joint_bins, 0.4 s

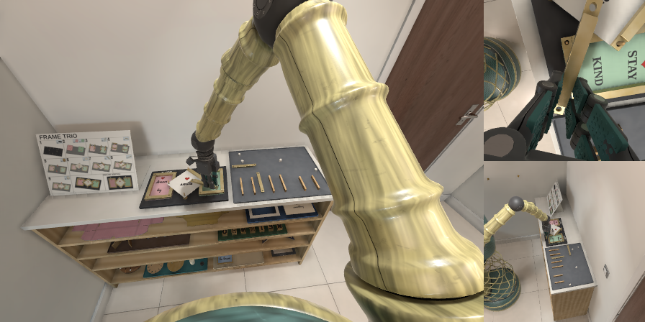R joints 130 -7 24 99 -24 -35 -19, 716 43 110, 0 -1 -100, 87 -49 0, 15. Torso joints 714. Base. Head -9 40. Camera 134 -12 722, 75 -11 -65, -15 -99 0

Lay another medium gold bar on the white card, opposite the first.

122 101 136 96 146 112 172 0 127 128 128 128 128 128
